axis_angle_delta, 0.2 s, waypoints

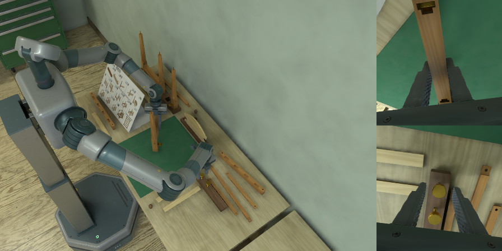R 578 -446 840, 0 0 -100, 100 0 0, 48. L 529 -28 848, -18 -25 -95, 80 -60 0, 26. Base. Camera 5 -1095 2448, 35 49 -80, 83 -56 2

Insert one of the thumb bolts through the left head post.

right position: 0.0 0.0 -0.8; rotation: 0.04 0.09 -1.00 0.2
left position: 0.0 0.0 0.0; rotation: 0.34 -0.94 0.01 0.2; gripper: 0.1
base: 0.0 0.0 0.0
